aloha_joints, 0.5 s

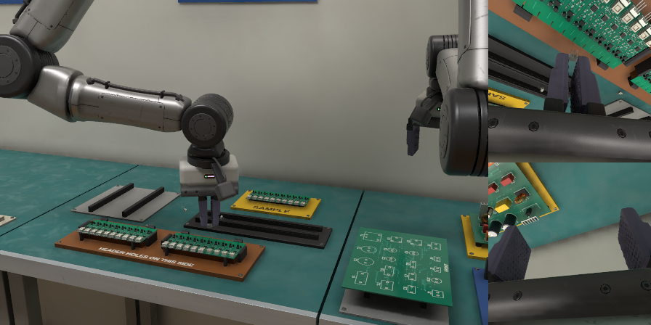R joints -31 4 -3 138 -1 -99 20, 215 -238 953, 13 -4 -99, 26 97 0, 94. L joints -21 38 -75 124 -18 -84 107, 4 138 857, 10 5 -99, -45 90 0, 8. Torso joints 541. Base. Camera -724 -172 1186, 91 31 -28, 32 -95 0
[-0.368, 0.669, -1.307, 2.158, -0.306, -1.466, 1.863, 0.08, -0.544, 0.074, -0.050, 2.403, -0.011, -1.733, 0.345, 1.00, 0.541, 0.000, 0.000, 0.000]

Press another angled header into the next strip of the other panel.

[-0.306, 0.627, -1.482, 2.075, -0.261, -1.437, 1.529, 0.07, -0.544, 0.074, -0.050, 2.404, -0.011, -1.734, 0.345, 1.00, 0.540, 0.000, 0.000, 0.000]
